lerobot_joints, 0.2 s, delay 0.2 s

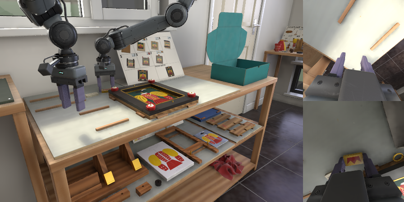R joints 21 -2 -23 55 -21 -73 94, 491 -84 25, 0 0 -100, -78 -63 0, 51. L joints 47 50 -86 96 -61 -29 36, 369 271 91, 0 0 -100, -100 3 0, 46. Torso joints 625. Base. Camera -69 712 326, 35 -87 -36, -93 -37 -1
{"right_j1.pos": 20.6, "right_j2.pos": -1.9, "right_j3.pos": -22.8, "right_j4.pos": 54.6, "right_j5.pos": -21.4, "right_j6.pos": -73.2, "right_j7.pos": 93.5, "right_grip.pos": 54, "left_j1.pos": 47.1, "left_j2.pos": 49.6, "left_j3.pos": -86.4, "left_j4.pos": 95.7, "left_j5.pos": -60.8, "left_j6.pos": -29.0, "left_j7.pos": 35.9, "left_grip.pos": 49, "t1.pos": 625.3, "forward.pos": 0.0, "left.pos": 0.0, "turn_left.pos": 0.0}

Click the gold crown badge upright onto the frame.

{"right_j1.pos": 18.7, "right_j2.pos": -2.0, "right_j3.pos": -20.7, "right_j4.pos": 61.1, "right_j5.pos": -23.3, "right_j6.pos": -78.3, "right_j7.pos": 93.5, "right_grip.pos": 42, "left_j1.pos": 47.1, "left_j2.pos": 49.6, "left_j3.pos": -86.4, "left_j4.pos": 95.7, "left_j5.pos": -60.8, "left_j6.pos": -29.0, "left_j7.pos": 35.9, "left_grip.pos": 49, "t1.pos": 625.3, "forward.pos": 0.1, "left.pos": 0.2, "turn_left.pos": 0.0}
